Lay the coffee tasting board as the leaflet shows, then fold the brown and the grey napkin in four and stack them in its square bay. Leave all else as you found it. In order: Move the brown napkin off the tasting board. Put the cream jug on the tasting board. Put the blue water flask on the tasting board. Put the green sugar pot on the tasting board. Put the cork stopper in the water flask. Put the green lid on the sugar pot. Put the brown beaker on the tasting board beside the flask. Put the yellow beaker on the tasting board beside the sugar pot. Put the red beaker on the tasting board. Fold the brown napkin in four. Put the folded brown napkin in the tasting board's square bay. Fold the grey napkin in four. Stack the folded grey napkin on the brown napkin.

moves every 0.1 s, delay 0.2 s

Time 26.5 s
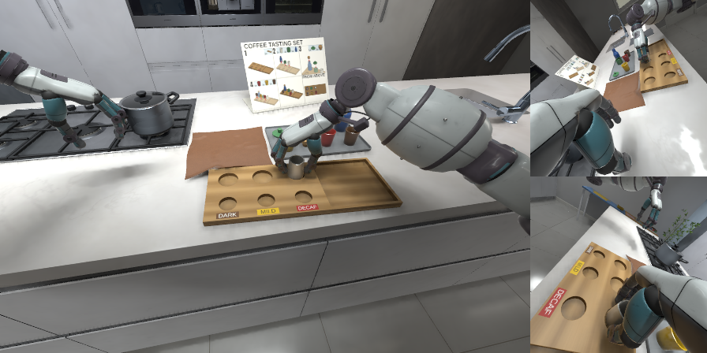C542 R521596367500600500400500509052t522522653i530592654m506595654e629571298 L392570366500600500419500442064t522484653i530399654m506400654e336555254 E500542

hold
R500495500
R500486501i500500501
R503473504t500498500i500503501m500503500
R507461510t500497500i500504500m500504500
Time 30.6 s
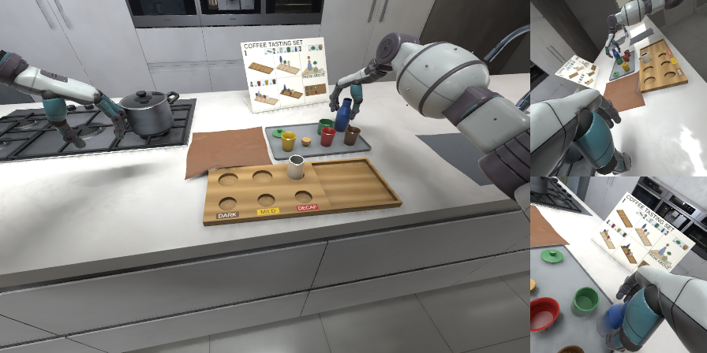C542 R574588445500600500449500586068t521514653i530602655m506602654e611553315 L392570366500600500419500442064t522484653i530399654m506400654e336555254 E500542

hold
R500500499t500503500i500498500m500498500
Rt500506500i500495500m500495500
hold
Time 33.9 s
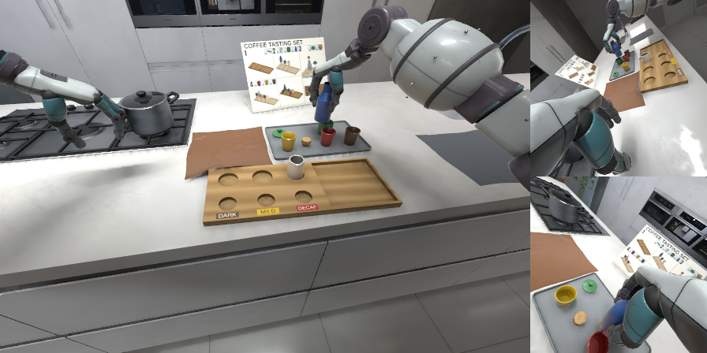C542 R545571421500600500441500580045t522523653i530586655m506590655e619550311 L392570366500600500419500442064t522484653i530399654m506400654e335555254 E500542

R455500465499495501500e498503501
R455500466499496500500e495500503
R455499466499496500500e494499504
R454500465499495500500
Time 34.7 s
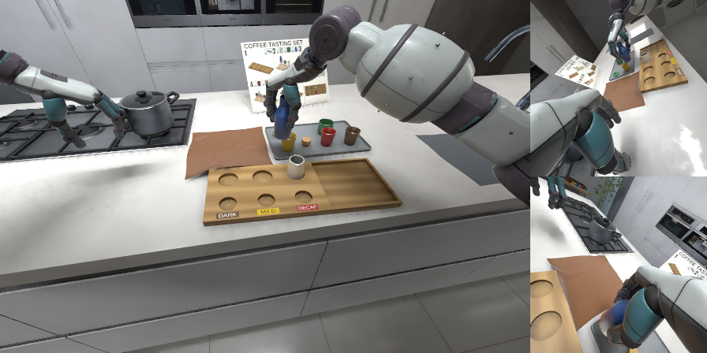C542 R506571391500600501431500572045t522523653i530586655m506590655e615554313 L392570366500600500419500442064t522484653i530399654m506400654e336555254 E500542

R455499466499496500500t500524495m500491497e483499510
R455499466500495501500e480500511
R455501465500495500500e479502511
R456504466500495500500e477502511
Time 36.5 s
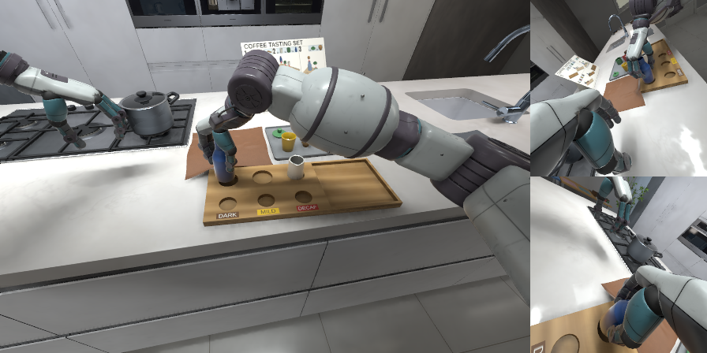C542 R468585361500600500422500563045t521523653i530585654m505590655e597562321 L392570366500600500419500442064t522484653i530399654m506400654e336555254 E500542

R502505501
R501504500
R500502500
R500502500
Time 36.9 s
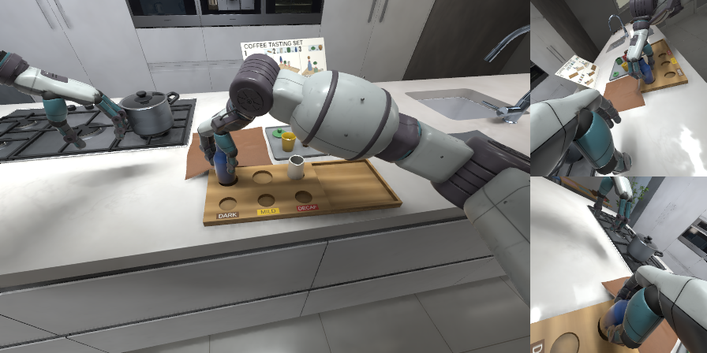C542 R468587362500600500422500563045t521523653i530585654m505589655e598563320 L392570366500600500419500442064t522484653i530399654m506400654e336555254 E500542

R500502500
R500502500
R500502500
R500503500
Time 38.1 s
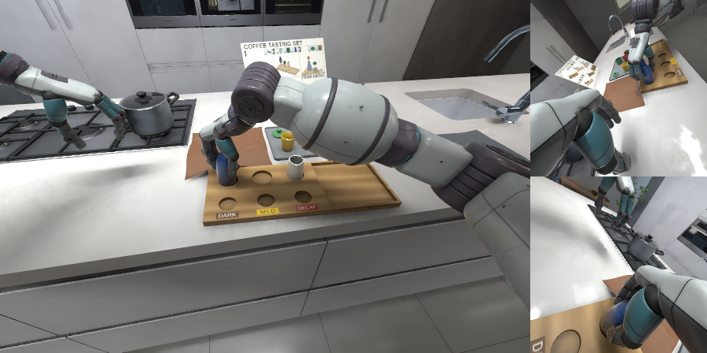C542 R469590362499600500422499563044t521522653i530583654m505589654e598565320 L392570366500600500419500442064t522484653i530399654m506400654e335555254 E500542

hold
R500495500
R500491500
hold
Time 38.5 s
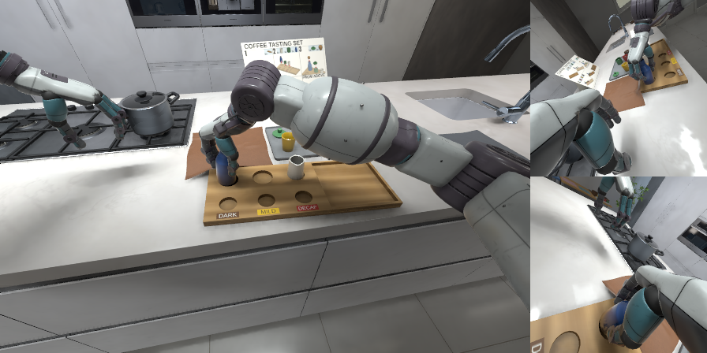C542 R469589362499600500422499563044t521522653i530584654m505589654e598565320 L392570366500600500419500442064t522484653i530399654m506400654e336555254 E500542

hold
hold
R500499500
hold
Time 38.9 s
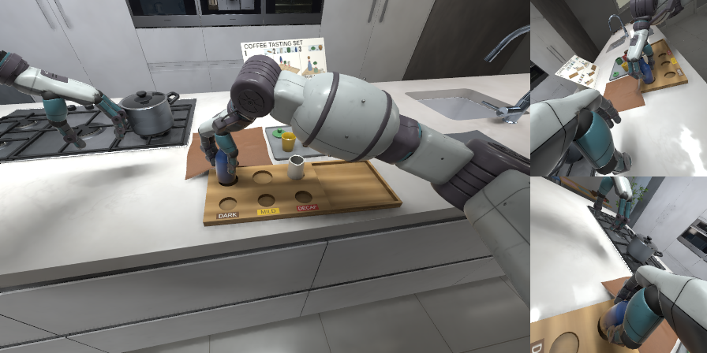C542 R469587362499600500422499563044t521522653i530584654m505589654e598564320 L392570366500600500419500442064t522484653i530399654m506400654e336555254 E500542

R500501498
R499503497
R500504497
R500502499
R500502500
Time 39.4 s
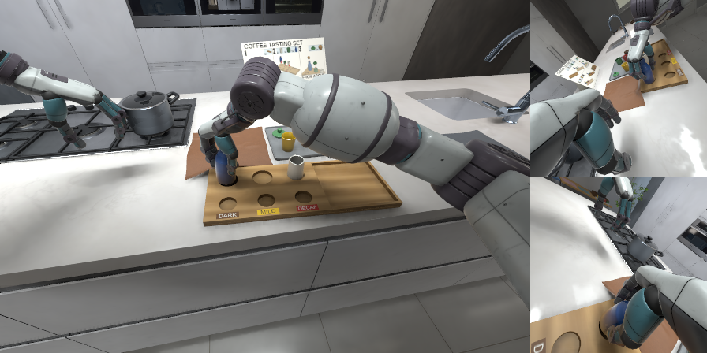C542 R468588361499600500422499563044t521522653i530584654m505589654e598564320 L392570366500600500419500442064t522484653i530399654m506400654e336555254 E500542

R500502500
R500503500
R500503500
R500503500
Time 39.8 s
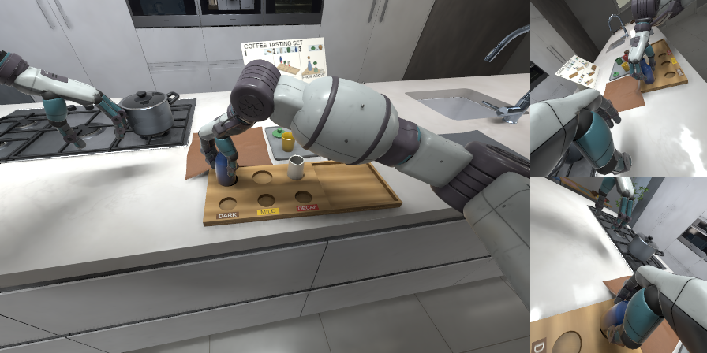C542 R469589361499600500422499563044t521522653i530584654m505589654e598565320 L392570366500600500419500442064t522484653i530399654m506400654e336555254 E500542

R500504499
R500506500
R500508500
R500500500500500500500
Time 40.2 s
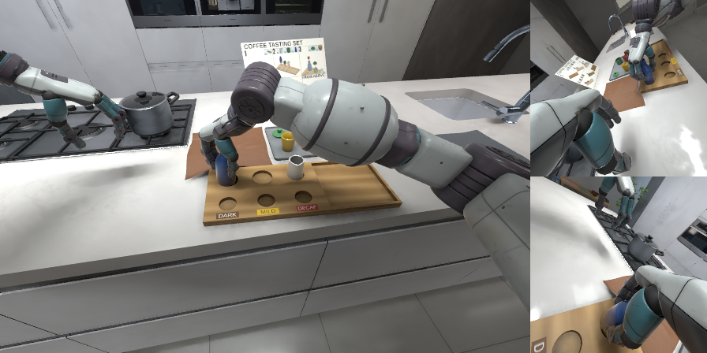C542 R469590361499600501422498563044t521522653i530583654m505588654e598566320 L392570366500600500419500442064t522484653i530399654m506400654e335555254 E500542

hold
hold
hold
hold
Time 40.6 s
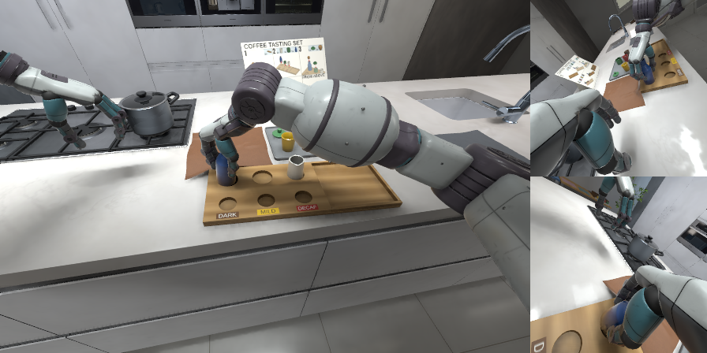C542 R469590361499600501422498563044t521522653i530583654m505589654e598566319 L392570366500600500419500442064t522484653i530399654m506400654e336555254 E500542

R500495500
R500492501
R499492501
hold
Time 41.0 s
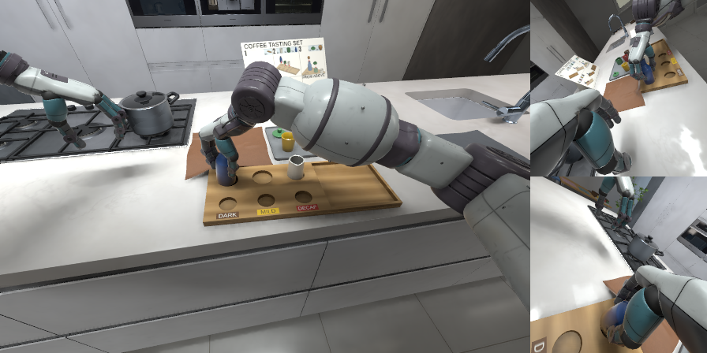C542 R469588361499600501422498563044t521522653i530584654m505589654e598565320 L392570366500600500419500442064t522484653i530399654m506400654e336555254 E500542

hold
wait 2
R501501500
R502502500
R502503500
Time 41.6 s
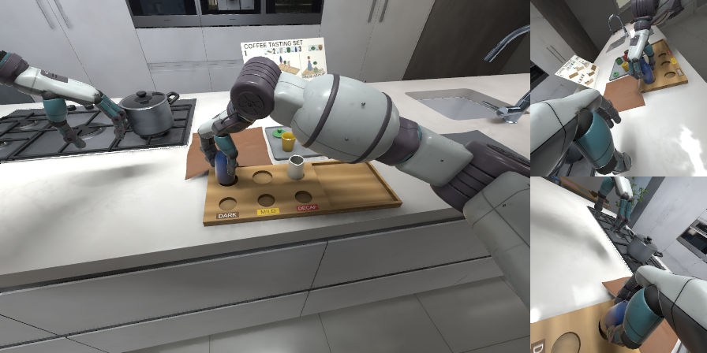C542 R468588361499600501422498563044t521522653i530584654m505589654e598565320 L392570366500600500419500442064t522484653i530399654m506400654e336555254 E500542

R501502500
R500502500
R499502500
R499503500
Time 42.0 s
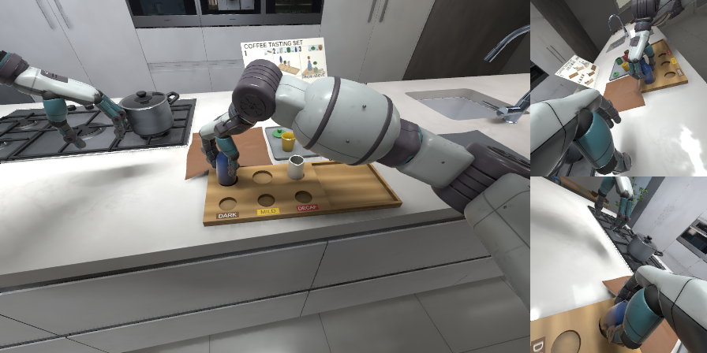C542 R469589361499600501422498563044t521522653i530584654m505589654e598566319 L392570366500600500419500442064t522484653i530399654m506400654e336555254 E500542

R500503500
R501503500
R500504500
R500505500
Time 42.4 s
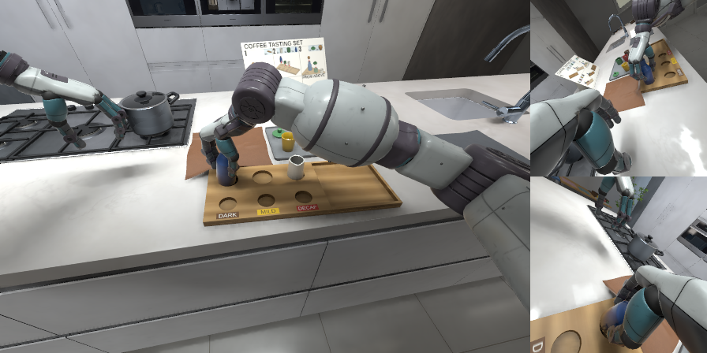C542 R469590361499600501422498563044t521522653i530584654m505589654e598566319 L392570366500600500419500442064t522484653i530399654m506400654e336555254 E500542

R500507500
R500509500
R499500501500500500500
R499498501
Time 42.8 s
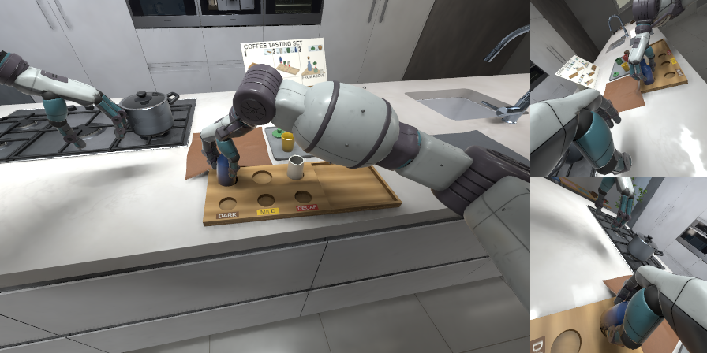C542 R469591362498600501422498563044t521522653i530583654m505588654e599567319 L392570366500600500419500442064t522484653i530399654m506400654e335555254 E500542

hold
hold
hold
R500495500
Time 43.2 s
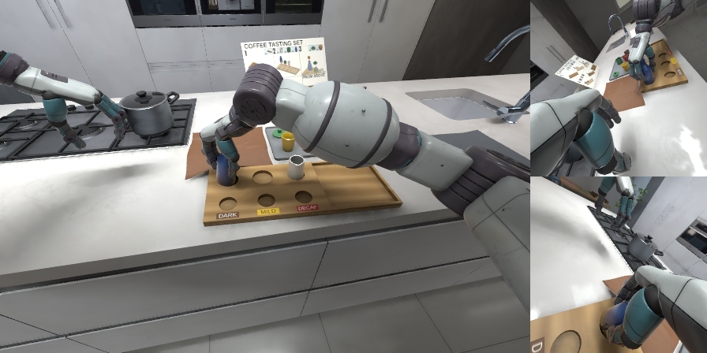C542 R469590361498600501422498563044t521522653i530583654m505589654e599567319 L392570366500600500419500442064t522484653i530399654m506400654e336555254 E500542

R500492500
R500492500
hold
hold
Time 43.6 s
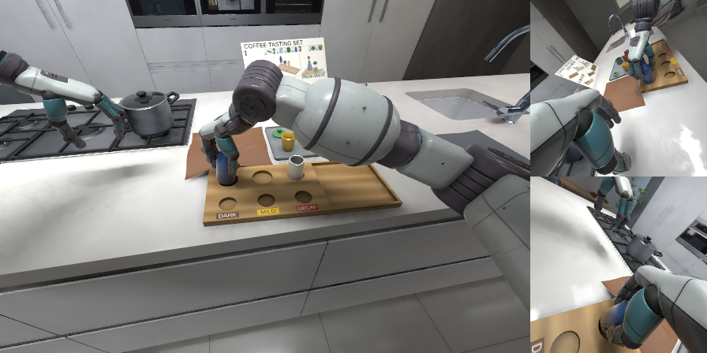C542 R469588361498600501422498563044t521522653i530583654m505589654e599566319 L392570366500600500419500442064t522484653i530399654m506400654e336555254 E500542

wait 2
R500501498
R500502498
R500502499
R500502500
R500502500
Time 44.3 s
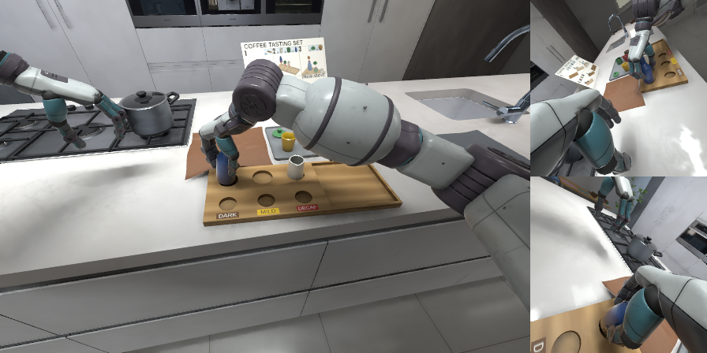C542 R469588361498600501422498563044t521522653i530583654m505589654e599566319 L392570366500600500419500442064t522484653i530399654m506400654e336555254 E500542

R500502500
R500502500
R500503500
R500503500
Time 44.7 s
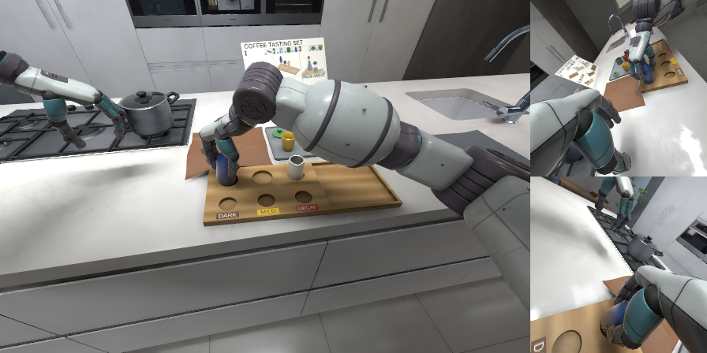C542 R469590361498600501422498563044t521522653i530583654m505589654e599567319 L392570366500600500419500442064t522484653i530399654m506400654e336555254 E500542

R500504500
R500505500
R500507500
R499508500
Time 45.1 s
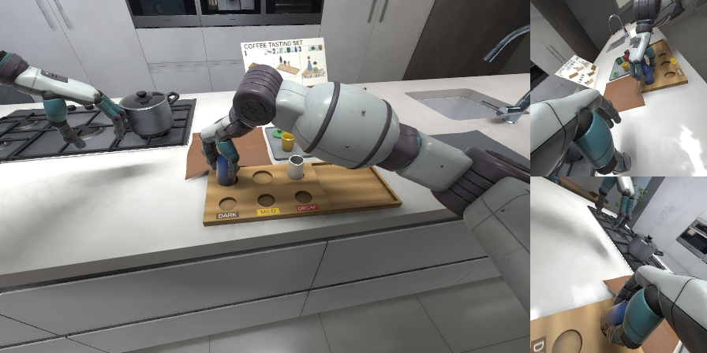C542 R469590361498600501422497563044t521522653i530583654m505589654e599567319 L392570366500600500419500442064t522484653i530399654m506400654e336555254 E500542

R499500501500500500500
hold
hold
hold
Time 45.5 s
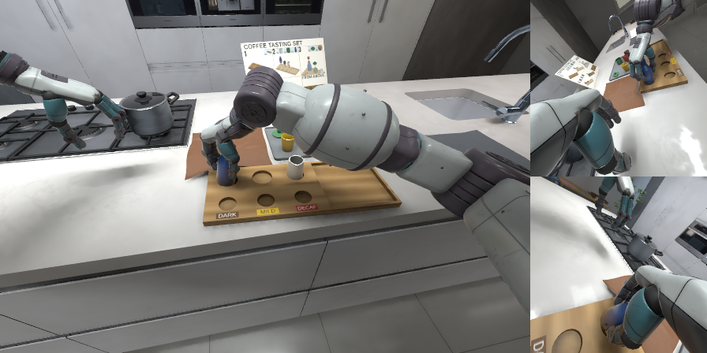C542 R469591361497600502422497563044t521522653i530583654m505589654e599568319 L392570366500600500419500442064t522484653i530399654m506400654e335555254 E500542

hold
R499500500500500497500
R498499500500500494500
R497498499501500491500
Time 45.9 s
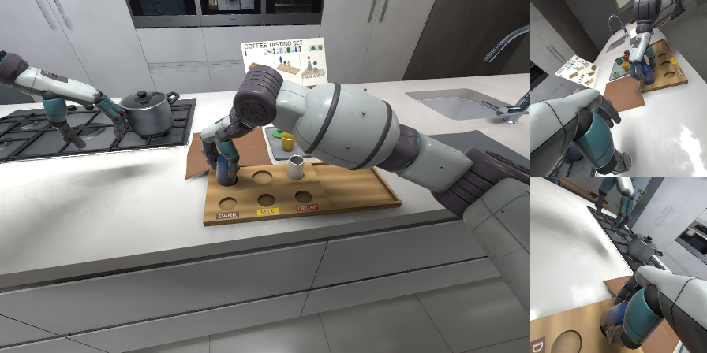C542 R469590361498600502422497563044t521522653i530583654m505589654e599568319 L392570366500600500419500442064t522484653i530399654m506400654e335555254 E500542

R497497499501500490500
R497497499501500491500
R498497500501500493500
hold
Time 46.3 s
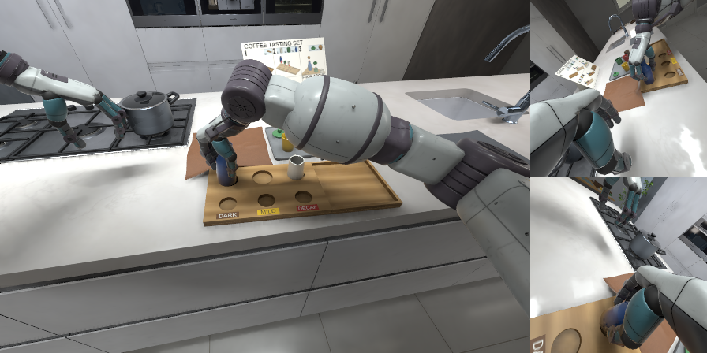C542 R469590361508600503423504563044t521522653i530583654m505589654e594563322 L392570366500600500419500442064t522484653i530399654m506400654e336555254 E500542

hold
hold
hold
hold
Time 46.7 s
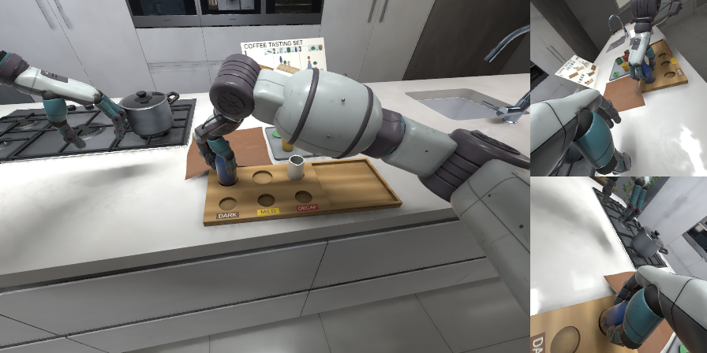C542 R468589361514599504423508563044t521522653i530583654m505589654e591561323 L392570366500600500419500442064t522484653i530399654m506400654e336555254 E500542

R499501500
R499502500
R500504500
R500504500
R500505499
R500505499
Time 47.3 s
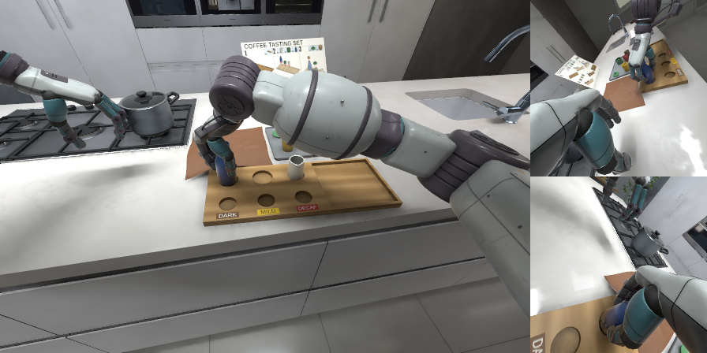C542 R468590361514599504423508563044t521522653i530583654m505589654e591561323 L392570366500600500419500442064t522484653i530399654m506400654e336555254 E500542

R500505500
R500504500
R500503500
hold
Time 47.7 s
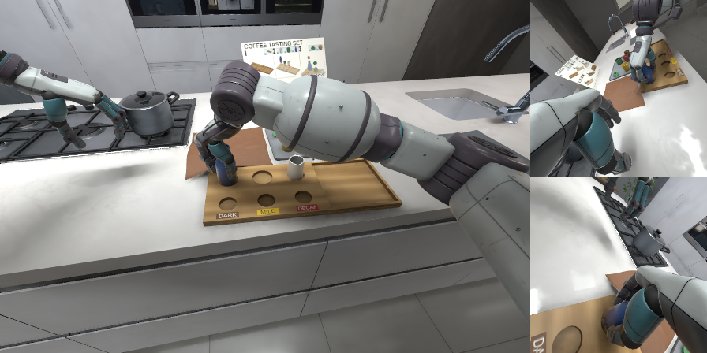C542 R468593361514599504423508563044t521522653i530583654m505589654e591563323 L392570366500600500419500442064t522484653i530399654m506400654e336555254 E500542

hold
R500500500
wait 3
R500500500
hold
hold
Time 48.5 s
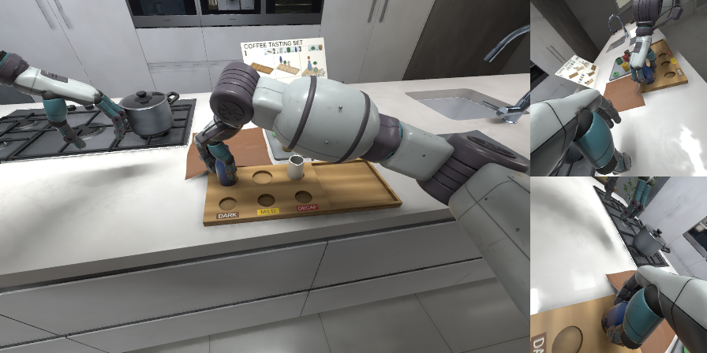C542 R468593361514599504423509563045t521522653i530584655m505589655e591563323 L392570366500600500419500442064t522484653i530399654m506400654e336555254 E500542

hold
Rt501517498i500491498m501494499
Rt500505500i500497500m500498500
Rt500499500i500501500m500501500
hold
Rt500499500
Ri500501500m500501500
Rt500497500i500503500m500503500
Rt500494500i500511500m500508500
Rt500491500i500515500m500510500
Rt500495500m501508500
Rt500499500
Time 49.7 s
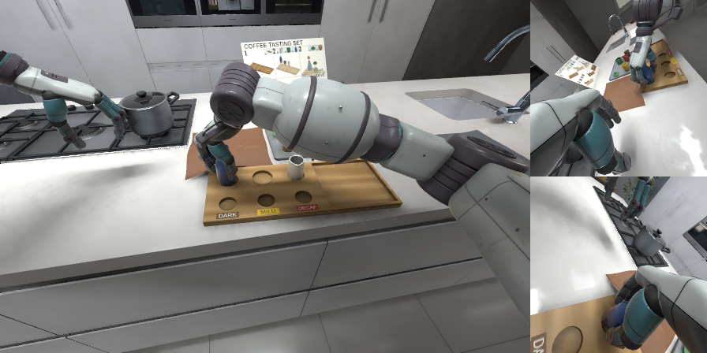C542 R468593361514599504423508563054t521518653i530589655m505594655e591563323 L392570366500600500419500442064t522484653i530399654m506400654e336555254 E500542

Rt501502500
R500497500
R500487500
R501474501t500501500
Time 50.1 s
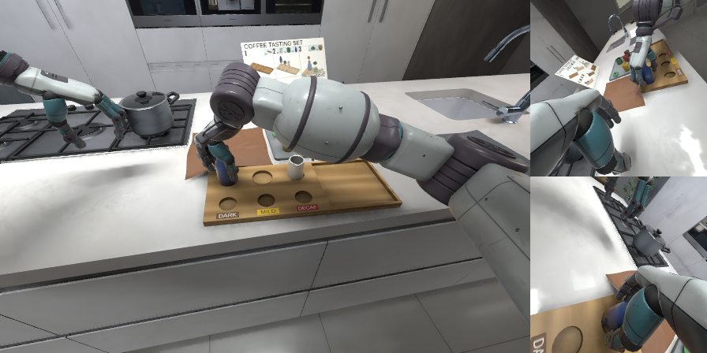C542 R468593361514599504423508563067t521514653i530601655m506602655e591563323 L392570366500600500419500442064t522484653i530399654m506400654e336555254 E500542

R501459502
R504450504t500498500i500502500m500502500
R512450510e503470503
R523458519500501501500
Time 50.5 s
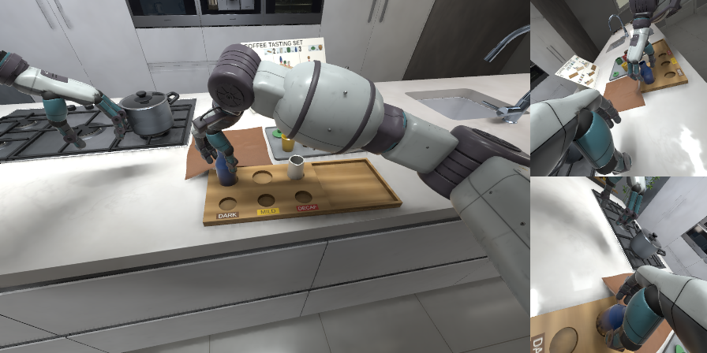C542 R468583361514599504423508563066t522515653i530601655m506602655e590558324 L392570366500600500419500442064t522484653i530399654m506400654e336555254 E500542

R535475529499502502500
R542492535499503502500
R545504539499503502500
R545508539500503502500
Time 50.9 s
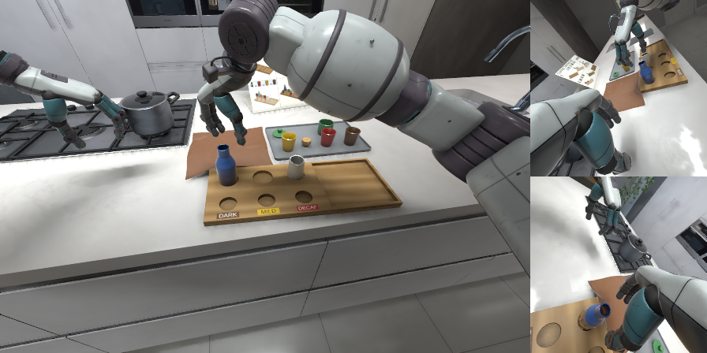C542 R476566368513599504423507564070t522513653i530603655m506603655e595549324 L392570366500600500419500442064t522484653i530399654m506400654e336555254 E500542

R544509537500503502500e526505487
R544510536500503502500
R544508537
R544510538500502502500
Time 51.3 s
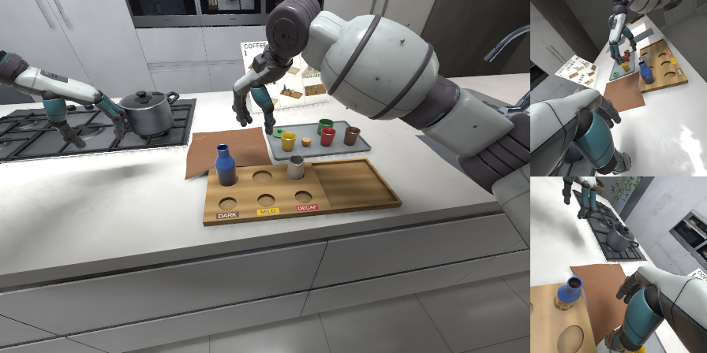C542 R494569383510600502426506567070t522513653i530603655m506603655e605552319 L392570366500600500419500442064t522484653i530399654m506400654e336555254 E500542

R544509538500503502500
R545510537500503502500
R544509537500503502500e510501494
R544509537500503502500e508500495
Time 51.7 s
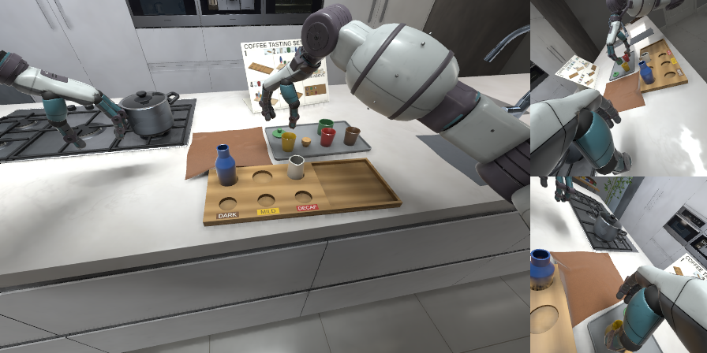C542 R512572399507600501428504569070t522513653i530603655m506603655e612555315 L392570366500600500419500442064t522484653i530399654m506400654e336555254 E500542

R544509537500503501500e504501497
R544509537500502501500e501501499
R544510537501502502500e499500501
R544511537501503502500
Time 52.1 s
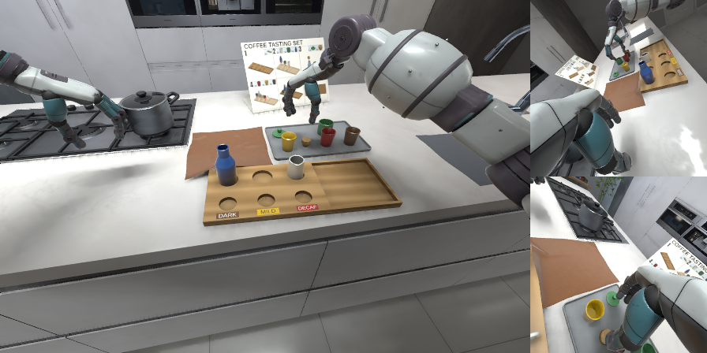C542 R530576414504600500431503572070t522513653i530603655m506603655e615555313 L392570366500600500419500442064t522484653i530399654m506400654e336555254 E500542

R542513535501503501500
R537516532500502501500
R526518523500502501500
R515518514
